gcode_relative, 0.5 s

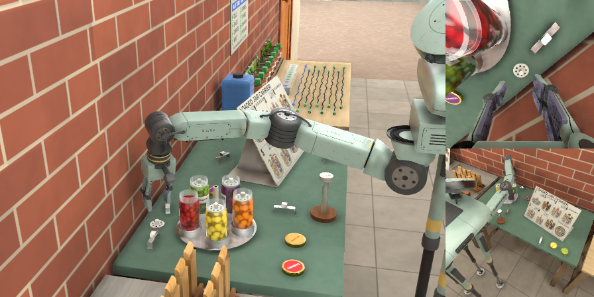R 919 118 88, 14 -15 -98, 73 68 0, 50. Base. Camera 423 1407 848, 21 -89 -40, -98 -22 -1

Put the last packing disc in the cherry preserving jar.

G91 G1 X3.5 Y1.0 Z-6.9 A0.0 B0.2 C1.1 S50.0
